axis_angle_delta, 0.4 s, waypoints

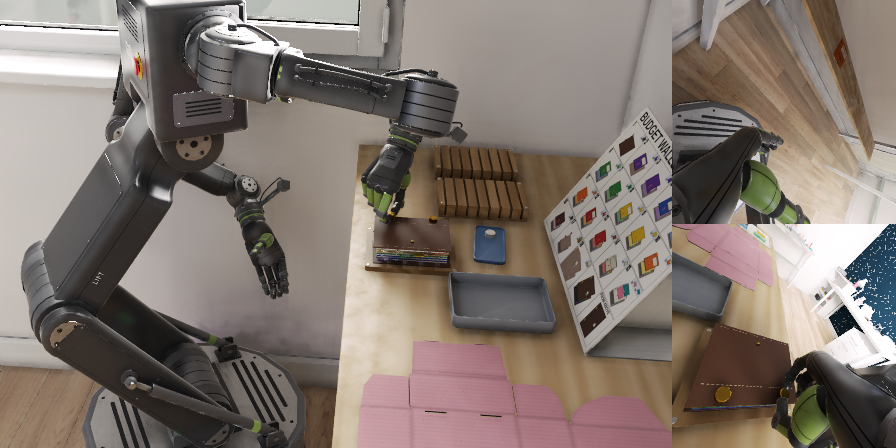R 343 -239 825, 0 0 -100, -83 -56 0, 4, tips 18 33 106, 19 59 108, 7 45 63, -10 43 56, -22 42 51. L 176 -23 607, -40 -91 -8, -52 16 84, 96, tips 15 12 123, 21 -106 124, 4 -106 125, -13 -107 122, -28 -104 102. Base. Camera -338 -1427 1616, 37 78 -51, 91 -41 3

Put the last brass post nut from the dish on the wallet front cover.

right position: 0.2 0.0 0.0; rotation: 0.00 0.00 -1.00 50.6; gripper: 0.0; thumb: 0.0 0.6 -0.2; index: 0.1 -0.8 -0.4; middle: 0.0 0.0 0.0; ring: 0.0 0.0 0.0; little: 0.0 0.0 0.0
left position: 0.0 0.0 0.0
base: 0.0 0.0 0.0
